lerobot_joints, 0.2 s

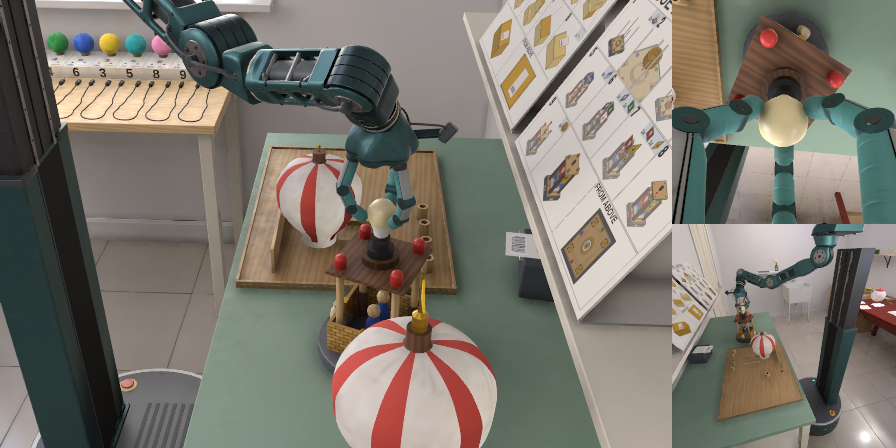R joints 41 59 45 44 -111 86, 549 -311 269, 5 2 -100, -41 -91 -4, 39, tips 0 -29 153, 24 14 152, -24 14 153. Torso joints 835. Base. Camera 504 -1227 838, -2 84 -54, 100 3 1
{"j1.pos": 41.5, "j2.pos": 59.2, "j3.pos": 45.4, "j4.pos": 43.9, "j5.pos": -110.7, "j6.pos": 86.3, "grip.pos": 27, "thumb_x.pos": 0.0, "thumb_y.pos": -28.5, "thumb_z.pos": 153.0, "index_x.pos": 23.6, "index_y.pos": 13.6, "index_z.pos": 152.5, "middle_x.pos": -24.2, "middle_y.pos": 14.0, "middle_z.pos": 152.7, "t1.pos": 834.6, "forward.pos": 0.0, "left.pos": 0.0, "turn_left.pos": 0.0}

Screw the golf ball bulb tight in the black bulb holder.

{"j1.pos": 41.4, "j2.pos": 51.2, "j3.pos": 62.3, "j4.pos": 42.9, "j5.pos": -102.2, "j6.pos": 108.8, "grip.pos": 15, "thumb_x.pos": 0.0, "thumb_y.pos": -13.5, "thumb_z.pos": 147.0, "index_x.pos": 7.6, "index_y.pos": 4.6, "index_z.pos": 144.5, "middle_x.pos": -7.2, "middle_y.pos": 4.0, "middle_z.pos": 144.7, "t1.pos": 834.6, "forward.pos": 0.0, "left.pos": 0.0, "turn_left.pos": 0.0}
